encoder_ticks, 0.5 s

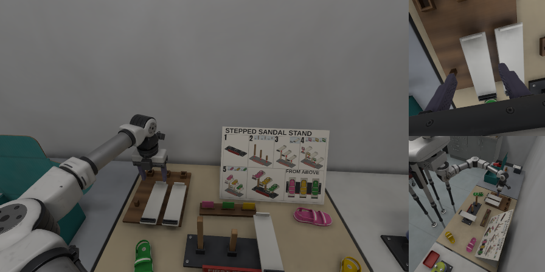R joints -64 93 90 87 87 90 -19, 775 197 139, 0 -1 -100, -8 -100 1, 69. Torso joints 661. Base. Camera 259 1 671, 83 1 -56, 2 -100 0
1321,3107,3074,3038,3033,3069,1836,69,661,0,0,2048

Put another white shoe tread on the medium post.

1260,3046,3145,3127,3101,2998,1800,69,661,0,0,2048
